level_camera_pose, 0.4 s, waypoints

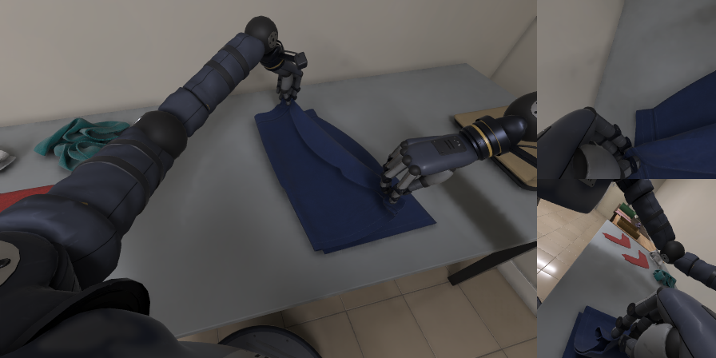R 241 388 268, -28 96 -3, -96 -28 -8, 0, tips 15 49 121, 26 53 125, 3 55 126, -12 49 122, -27 51 109. L 57 437 635, -5 100 -5, -68 -7 -73, 0, tips 20 -46 123, 20 -60 127, 5 -50 123, -13 -49 122, -27 -52 109. Base. Head 22 52. Camera 1326, 0 79 62, 100 0 0
R560597317472596497404472492000t500500500i500500500m500500500r500500500l500500500 L514609409495600495432493427000t500500500i500500500m500500500r500500500l500500500 B500500500 E500500

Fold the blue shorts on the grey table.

R570607319472596497404472492000t504524485i493483492m501489495r500499500l500501500 L519614410495600495432493427000t500471484i500524490m500505497l500499500
